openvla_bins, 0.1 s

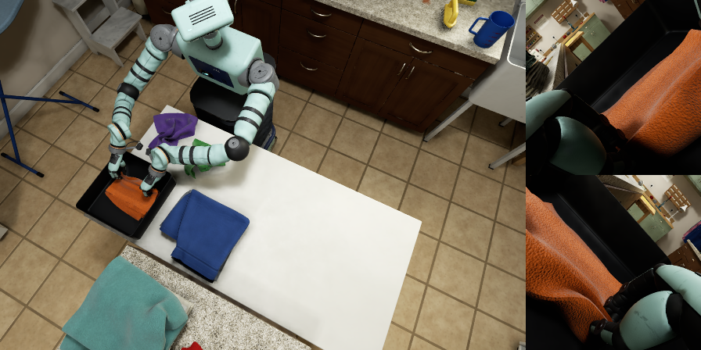R -598 -1 1259, -5 51 86, -42 77 -48, 4, tips 19 32 103, 18 50 106, 8 48 106. L -469 66 1230, -19 45 87, 50 -72 48, 3, tips 14 -26 105, 18 -41 105, 3 -42 105. Base. Camera 2014, 1 -37 -93

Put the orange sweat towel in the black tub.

128 128 128 128 128 128 0 126 108 136 129 144 133 128 141 130 128 128 128 128 128 128 0 126 148 137 130 108 135 128 114 130 128 128 128
